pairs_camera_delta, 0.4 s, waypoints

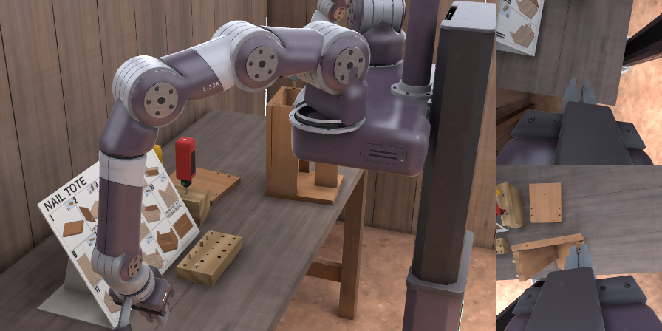R 135 -258 1952, -41 77 49, 29 -40 87, 6. L -166 273 1248, 17 57 80, 93 16 -32, 13. Base. Camera 1663, 0 -91 -42

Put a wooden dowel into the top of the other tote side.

R: position x=-1 y=+1 z=-2 grip=-6 | L: position x=+0 y=+0 z=+0 rotation rx=+0.1 ry=+0.0 rz=+0.0 | base forward=+0 left=+0 turn_left=+0.0
